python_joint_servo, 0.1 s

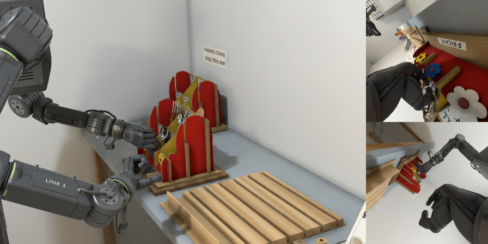R joints -49 39 16 103 -19 56 -33, 318 -329 149, 99 13 -1, -13 98 12, 6, tips 14 26 90, 15 53 92, 5 36 62, -9 34 55, -18 33 50. L joints -5 28 -46 108 -45 -17 -27, 436 41 85, 98 6 -19, -3 99 15, 0, tips 15 -28 90, 16 -45 92, 5 -37 54, -9 -36 48, -18 -35 44. Torso joints 826. Base. Camera 20 -1359 612, 32 90 -31, 93 -35 -6
right.servo_j([-0.858, 0.688, 0.277, 1.803, -0.337, 0.986, -0.576])
right.gripper.move(0.006)
right.move_thumb(0.014, 0.026, 0.090)
right.move_index(0.015, 0.053, 0.092)
right.move_middle(0.005, 0.036, 0.062)
right.move_ring(-0.009, 0.034, 0.055)
right.move_little(-0.018, 0.033, 0.050)
left.servo_j([-0.079, 0.493, -0.806, 1.889, -0.782, -0.290, -0.476])
left.gripper.move(0.000)
left.move_thumb(0.015, -0.028, 0.090)
left.move_index(0.016, -0.045, 0.092)
left.move_middle(0.005, -0.037, 0.054)
left.move_ring(-0.009, -0.036, 0.048)
left.move_little(-0.018, -0.035, 0.044)
torso.move(0.826)
base.move(0.000, 0.000, 0.000)

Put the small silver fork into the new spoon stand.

right.move_index(0.015, 0.052, 0.092)
right.move_middle(0.005, 0.037, 0.062)
left.servo_j([-0.079, 0.494, -0.806, 1.889, -0.781, -0.290, -0.477])
left.gripper.move(0.008)
left.move_thumb(0.015, -0.024, 0.090)
left.move_index(0.015, -0.053, 0.092)
left.move_middle(0.005, -0.036, 0.058)
left.move_ring(-0.009, -0.035, 0.052)
left.move_little(-0.018, -0.033, 0.046)
